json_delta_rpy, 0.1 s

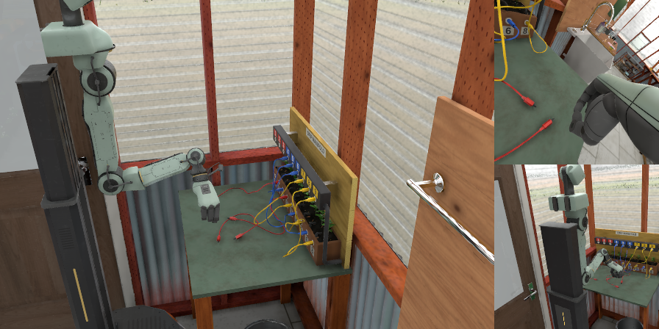R 430 -113 112, -3 0 -100, 16 -99 0, 0, tips 22 47 128, 25 62 130, 8 52 83, -13 50 73. Base. Camera 287 -1622 1121, 17 88 -45, 98 -20 -2

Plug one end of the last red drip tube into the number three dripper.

{"arm": {"position": {"x": 0.8, "y": 0.3, "z": -0.2}, "rotation": {"roll": -0.1, "pitch": 0.8, "yaw": 1.0}, "index": {"index_x": 0.0, "index_y": 1.2, "index_z": 0.3}}}
